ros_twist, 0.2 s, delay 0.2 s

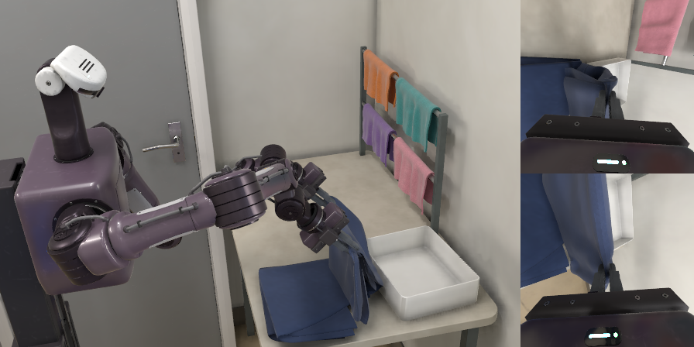R 642 -36 228, 69 -1 -72, 72 -2 69, 7. L 646 173 228, 69 -1 -72, 72 -1 69, 6. Base. Camera 279 -1178 1081, 12 87 -47, 98 -17 -7

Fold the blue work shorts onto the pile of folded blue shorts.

right_twist: {linear: {x: -0.009, y: -0.003, z: -0.007}, angular: {x: -0.03, y: -0.02, z: 0.00}}
right_gripper: {position: 0.006}
left_twist: {linear: {x: -0.010, y: -0.005, z: -0.006}, angular: {x: 0.00, y: 0.00, z: 0.00}}
left_gripper: {position: 0.000}
cmd_vel: {linear: {x: 0.000, y: 0.000}, angular: {z: 0.00}}
